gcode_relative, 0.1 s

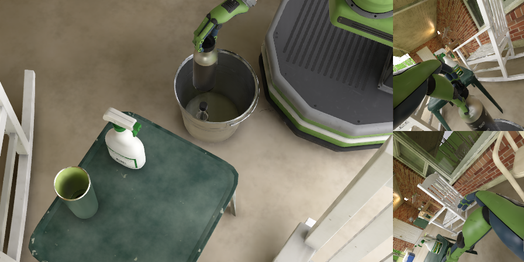R 626 -2 736, -22 97 -14, 98 21 -6, 118, tips 15 -28 141, 23 110 144, 6 110 144. L 422 368 535, 17 44 -88, -35 -81 -47, 50, tips 15 -8 147, 23 -72 144, 6 -73 144. Camera 161 1153 1834, 13 -37 -92, -92 -40 3

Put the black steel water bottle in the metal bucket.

T2 G91 G1 X-4.4 Y-11.7 Z-18.8 A0.0 B0.0 C0.0 S34.6
